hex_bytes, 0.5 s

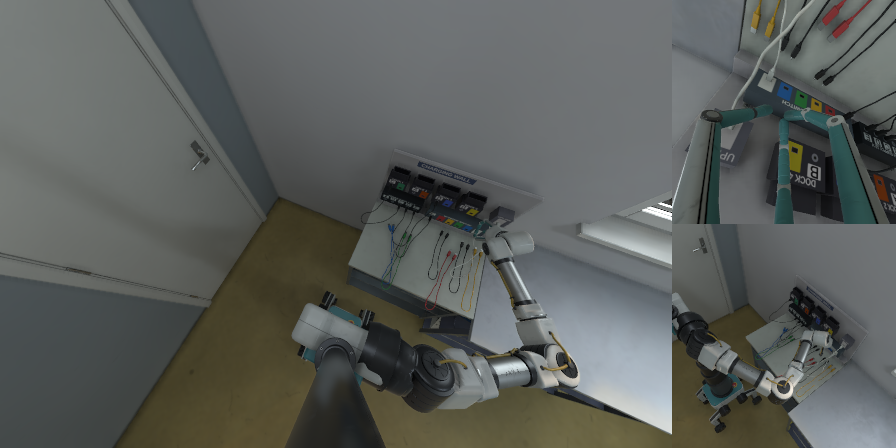R 677 986 427, 16 83 54, -91 -9 41, 14, tips 0 -26 200, 6 3 200, -6 3 200. Base. Camera 1942, -1 91 42, 100 1 0

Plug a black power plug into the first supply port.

A5DB2BC349197CF842EC7800800800800800800800800800800800800
